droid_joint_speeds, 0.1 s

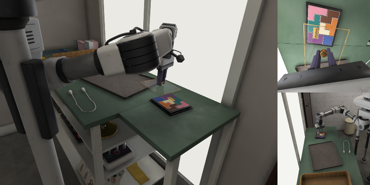R joints 91 107 -89 93 -70 91 112, 625 -358 94, -1 5 -100, -93 35 3, 21. Torso joints 518. Base. Camera -143 -457 403, 87 23 -43, 27 -96 3

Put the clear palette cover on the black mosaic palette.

[0.13, -0.13, -0.08, -0.24, -0.12, 0.04, -0.30, 0.89, 0.008, 0.000, 0.000, 0.00]
